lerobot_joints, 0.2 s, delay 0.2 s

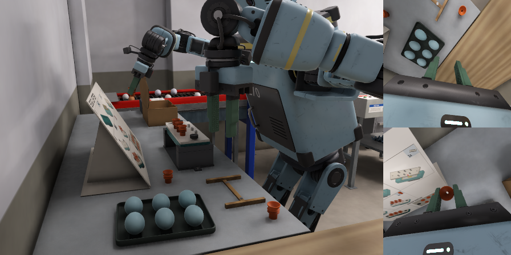R joints 131 49 -101 113 -104 84 -99, 536 -252 223, 44 -14 -89, -29 -96 1, 29. L joints 115 75 -75 105 97 -108 -126, 424 438 240, -1 0 -100, -38 93 0, 38. Torso joints 454. Base. Camera 643 988 404, -26 -93 -27, -96 28 -2
{"right_j1.pos": 130.7, "right_j2.pos": 48.6, "right_j3.pos": -101.4, "right_j4.pos": 112.6, "right_j5.pos": -103.7, "right_j6.pos": 84.2, "right_j7.pos": -98.7, "right_grip.pos": 26, "left_j1.pos": 115.2, "left_j2.pos": 74.7, "left_j3.pos": -75.1, "left_j4.pos": 105.1, "left_j5.pos": 96.6, "left_j6.pos": -108.5, "left_j7.pos": -126.1, "left_grip.pos": 35, "t1.pos": 454.1, "forward.pos": 0.0, "left.pos": 0.0, "turn_left.pos": 0.0}

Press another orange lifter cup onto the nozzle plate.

{"right_j1.pos": 132.1, "right_j2.pos": 36.7, "right_j3.pos": -98.2, "right_j4.pos": 119.7, "right_j5.pos": -99.4, "right_j6.pos": 92.3, "right_j7.pos": -76.3, "right_grip.pos": 0, "left_j1.pos": 115.3, "left_j2.pos": 74.7, "left_j3.pos": -75.0, "left_j4.pos": 105.2, "left_j5.pos": 96.7, "left_j6.pos": -108.5, "left_j7.pos": -126.0, "left_grip.pos": 35, "t1.pos": 453.8, "forward.pos": -0.2, "left.pos": -0.1, "turn_left.pos": 0.0}
